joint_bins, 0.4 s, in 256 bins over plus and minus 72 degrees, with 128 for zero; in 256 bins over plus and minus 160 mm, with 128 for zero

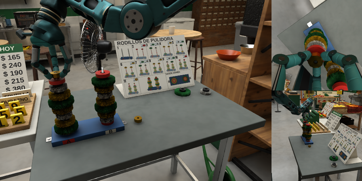R joints -13 48 65 39 -99 116, 599 191 246, 0 -1 -100, -3 -100 1, 24, tips 0 -22 152, 16 9 150, -18 10 151. Torso joints 834. Base. Camera 29 472 452, 58 -69 -42, -77 -64 -2

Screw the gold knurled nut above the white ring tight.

124 118 148 104 146 175 15 128 130 127 127 128 127 129 127 127 128 128 128 128
